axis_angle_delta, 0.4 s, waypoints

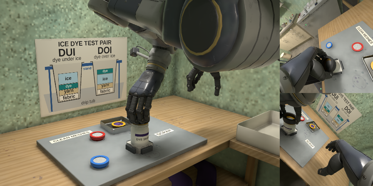R 447 -242 177, 0 0 -100, 97 26 0, 80, tips 15 -1 124, 21 94 125, 4 94 125, -13 95 122, -27 95 107. L 486 6 126, 6 -8 -100, 24 -97 9, 52, tips 16 -14 124, 21 -81 126, 4 -80 125, -12 -74 122, -28 -76 109. Base. Camera -96 501 398, 74 -62 -26, -64 -77 2

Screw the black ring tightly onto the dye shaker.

right position: 0.0 0.0 0.0; thumb: 0.0 0.0 0.0; index: 0.0 0.0 0.0; middle: 0.0 0.0 0.0; ring: 0.0 0.0 0.0; little: 0.0 0.0 0.0
left position: -0.1 0.3 -0.5; rotation: 0.89 0.46 0.00 0.6; gripper: 3.6; thumb: 0.2 -1.9 -0.3; index: -0.1 1.2 -0.1; middle: 0.1 0.7 -0.2; ring: 0.0 0.0 0.0; little: 0.0 0.0 0.0
